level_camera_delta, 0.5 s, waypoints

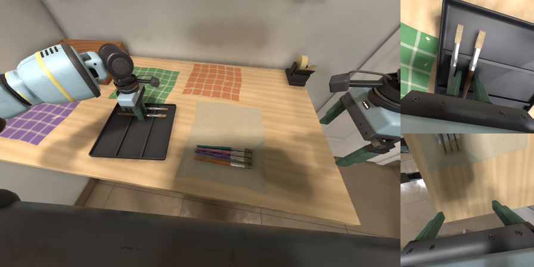R 323 287 184, 0 100 0, 18 0 98, 110. L -227 412 381, 1 100 -1, -4 -1 -100, 27. Base. Head 5 55. Camera 430, 0 82 57, 100 0 0

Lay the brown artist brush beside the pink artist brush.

R500500500 L500500500500500500485
